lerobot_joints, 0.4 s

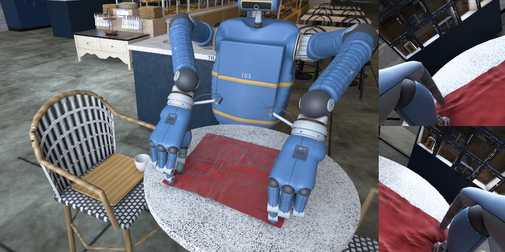R joints 110 -4 38 49 -66 -40 49, 943 -5 777, 1 1 -100, 100 3 1, 23, tips 26 41 198, 27 110 200, 11 70 120, -19 65 107. L joints 111 25 42 57 -67 -35 25, 956 335 777, 1 -1 -100, -100 4 -1, 24, tips 26 -40 198, 27 -108 200, 11 -70 119, -18 -65 107. Torso joints 55. Camera 1571 354 1345, -79 -39 -48, -45 90 1
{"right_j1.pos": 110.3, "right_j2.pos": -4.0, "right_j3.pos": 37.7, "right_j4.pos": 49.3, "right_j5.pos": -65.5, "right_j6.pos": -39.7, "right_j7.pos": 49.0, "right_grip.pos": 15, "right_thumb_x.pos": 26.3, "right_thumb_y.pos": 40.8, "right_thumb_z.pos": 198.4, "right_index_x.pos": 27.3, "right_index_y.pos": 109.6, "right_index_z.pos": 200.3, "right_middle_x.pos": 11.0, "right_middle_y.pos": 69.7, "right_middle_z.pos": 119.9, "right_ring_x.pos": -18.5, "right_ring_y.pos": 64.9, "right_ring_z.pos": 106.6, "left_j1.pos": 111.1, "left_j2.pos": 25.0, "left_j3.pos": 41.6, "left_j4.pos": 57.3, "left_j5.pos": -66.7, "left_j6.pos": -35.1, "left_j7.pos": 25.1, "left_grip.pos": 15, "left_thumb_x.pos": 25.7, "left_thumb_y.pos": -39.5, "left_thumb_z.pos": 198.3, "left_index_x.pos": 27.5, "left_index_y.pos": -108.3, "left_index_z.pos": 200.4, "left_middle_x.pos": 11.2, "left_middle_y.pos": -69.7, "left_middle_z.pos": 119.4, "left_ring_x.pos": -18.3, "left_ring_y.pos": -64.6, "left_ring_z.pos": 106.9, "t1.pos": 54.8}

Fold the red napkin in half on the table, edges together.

{"right_j1.pos": 109.8, "right_j2.pos": -4.1, "right_j3.pos": 37.6, "right_j4.pos": 49.3, "right_j5.pos": -65.6, "right_j6.pos": -39.6, "right_j7.pos": 48.9, "right_grip.pos": 6, "right_thumb_x.pos": 26.3, "right_thumb_y.pos": 49.5, "right_thumb_z.pos": 197.6, "right_index_x.pos": 28.7, "right_index_y.pos": 99.0, "right_index_z.pos": 199.7, "right_middle_x.pos": 10.9, "right_middle_y.pos": 69.8, "right_middle_z.pos": 120.1, "right_ring_x.pos": -18.5, "right_ring_y.pos": 64.9, "right_ring_z.pos": 106.7, "left_j1.pos": 110.8, "left_j2.pos": 25.0, "left_j3.pos": 41.3, "left_j4.pos": 57.5, "left_j5.pos": -67.0, "left_j6.pos": -34.6, "left_j7.pos": 25.5, "left_grip.pos": 1, "left_thumb_x.pos": 26.5, "left_thumb_y.pos": -48.1, "left_thumb_z.pos": 197.5, "left_index_x.pos": 28.8, "left_index_y.pos": -98.1, "left_index_z.pos": 199.8, "left_middle_x.pos": 11.1, "left_middle_y.pos": -69.8, "left_middle_z.pos": 119.5, "left_ring_x.pos": -18.3, "left_ring_y.pos": -64.6, "left_ring_z.pos": 107.0, "t1.pos": 54.2}
